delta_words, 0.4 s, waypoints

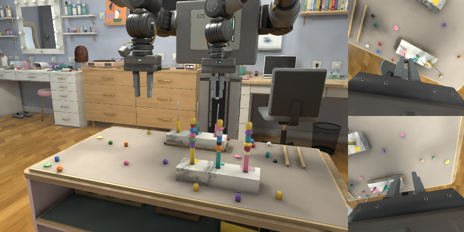R -99 141 831, 0 100 0, -95 0 31, 32. L 149 152 878, -1 99 -15, -100 0 8, 12. Base. Camera 355, 0 25 97, 100 0 0

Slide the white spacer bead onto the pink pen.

R right 1 tipaway 0 L right 5 down 16 near 3 tipaway 0 close 2 B500500500
